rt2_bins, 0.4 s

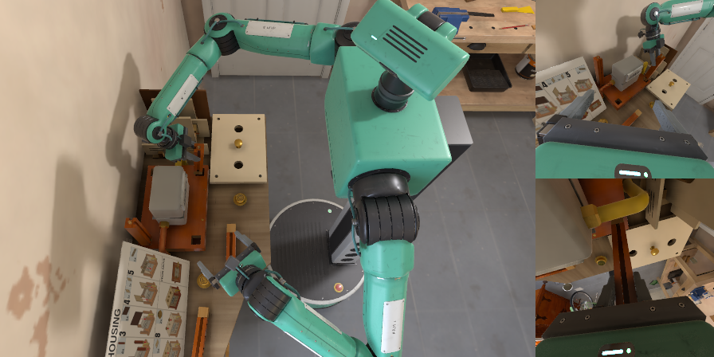R 545 -115 221, -52 -11 -85, -1 -99 13, 31. L 442 262 371, 55 -65 -53, -77 -64 0, 110. Base. Camera 371 506 1283, -6 -44 -90, -100 3 5

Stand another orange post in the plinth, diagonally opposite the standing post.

0 128 127 123 136 137 127 254 128 128 128 128 128 128 0 128 128 128
